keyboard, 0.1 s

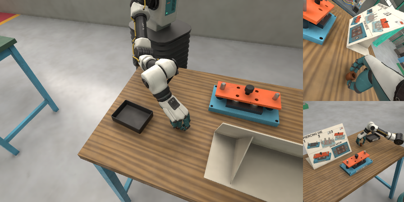R 68 610 427, 3 100 -2, 73 -4 -69, 30, tips 15 23 124, 24 67 125, 6 69 125, -10 40 66, -21 39 59. Base. Camera 637, -5 74 67, 100 7 0

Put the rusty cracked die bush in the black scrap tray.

> x7 thumb 0 2 0 index 0 -2 0 middle 0 -1 0
